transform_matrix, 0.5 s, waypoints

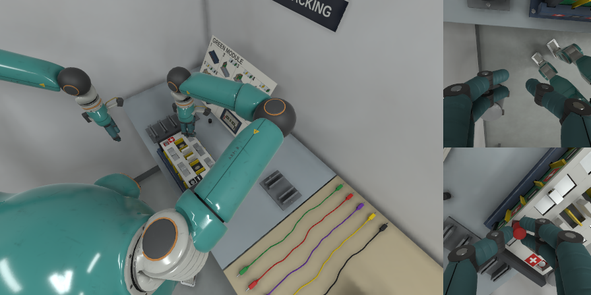R 449 -137 153, 0 0 -100, -100 -1 0, 6, tips 0 -12 145, 12 11 147, -12 11 146. L 367 122 186, 0 1 -100, -70 -71 0, 20, tips 0 19 146, 12 -18 147, -12 -18 146. Base. Camera 0 -336 770, 53 10 -84, 15 -99 -2
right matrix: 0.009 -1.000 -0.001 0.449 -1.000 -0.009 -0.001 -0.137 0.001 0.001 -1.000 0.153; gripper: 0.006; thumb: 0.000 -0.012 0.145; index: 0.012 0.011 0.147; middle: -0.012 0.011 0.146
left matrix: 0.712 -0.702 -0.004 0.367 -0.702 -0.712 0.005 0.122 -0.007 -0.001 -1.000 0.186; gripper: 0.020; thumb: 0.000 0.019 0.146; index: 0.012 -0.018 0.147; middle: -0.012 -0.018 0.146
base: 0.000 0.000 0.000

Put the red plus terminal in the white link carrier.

right matrix: -0.493 -0.870 0.001 0.405 -0.870 0.493 -0.004 -0.042 0.003 -0.003 -1.000 0.148; gripper: 0.000; thumb: 0.000 -0.004 0.142; index: 0.012 0.004 0.145; middle: -0.012 0.006 0.144
left matrix: 0.712 -0.702 -0.003 0.368 -0.702 -0.712 0.005 0.122 -0.006 -0.001 -1.000 0.187
